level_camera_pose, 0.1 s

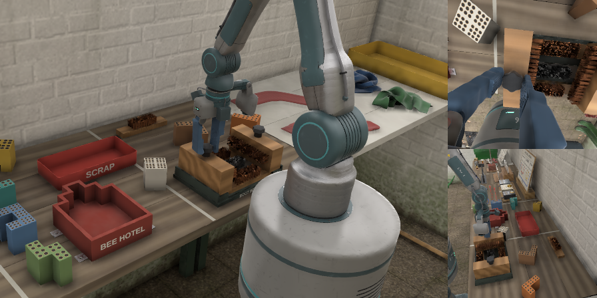R 43 709 1296, 1 100 -1, 83 0 56, 36. Base. Camera 843, 5 48 88, 99 -11 0
R511677574501600499583500556036 B500500500

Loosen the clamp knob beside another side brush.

R511677574500600500583500556048
